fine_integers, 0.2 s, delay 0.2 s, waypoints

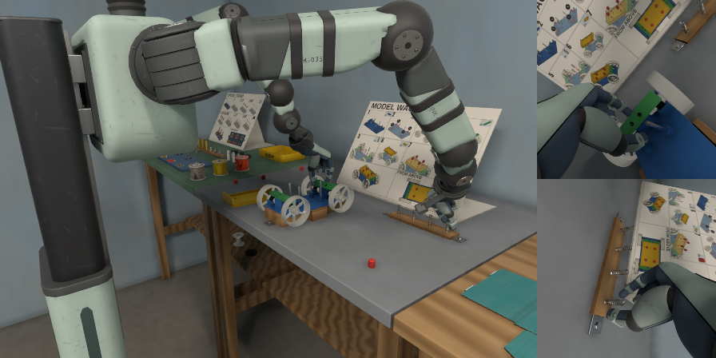R 616 -308 33, 38 -16 -91, 50 87 6, 11, tips 13 23 105, 13 56 106, 5 37 62, -9 33 55. L 506 -2 82, 0 -1 -100, -100 1 -1, 19, tips 12 -18 104, 13 -62 105, 6 -37 58, -8 -34 53. Base. Camera -120 -728 374, 51 81 -28, 84 -54 -4
61626,-30818,3323,7149,26246,-735,1087,1275,2280,10470,1262,5598,10558,529,3655,6229,-855,3347,5511,50601,-226,8198,22076,-22295,174,1871,1248,-1848,10431,1257,-6215,10541,554,-3742,5803,-815,-3374,5258,0,0,0

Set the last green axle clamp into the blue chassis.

61654,-30790,3298,7253,26211,-772,1166,1278,2250,10489,1301,5549,10542,519,3671,6172,-853,3347,5521,50573,-220,8066,21946,-22371,20,1831,1264,-1833,10432,1267,-6065,10535,555,-3686,6234,-817,-3366,5439,10,-21,-7
